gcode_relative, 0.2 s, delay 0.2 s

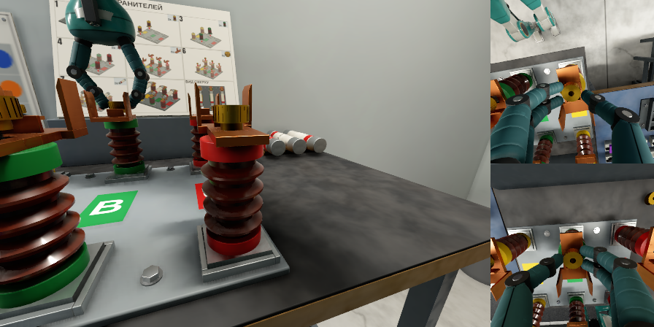R 598 -5 150, 1 -1 -100, -19 -98 1, 23, tips 0 -21 145, 12 19 147, -12 20 147. L 376 181 154, -1 1 -100, 39 92 0, 25, tips 0 22 146, 12 -21 147, -12 -20 147. Base. Camera 180 -43 142, 85 -44 -29, -46 -89 0

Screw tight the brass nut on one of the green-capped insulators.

T1 G91 G1 X0.2 Y0.0 Z14.2 A-0.1 B0.4 C21.7 S29.5
T1 M100 (thumb) 0.0 -1.2 0.1
T1 M100 (index) 0.0 1.0 0.0
T2 G91 G1 X0.0 Y0.2 Z0.1 A0.1 B0.0 C-6.8 S5.7
T2 M100 (thumb) 0.0 -2.4 -2.1
T2 M100 (index) 0.0 0.4 -1.3
T2 M100 (middle) 0.0 1.5 -1.4
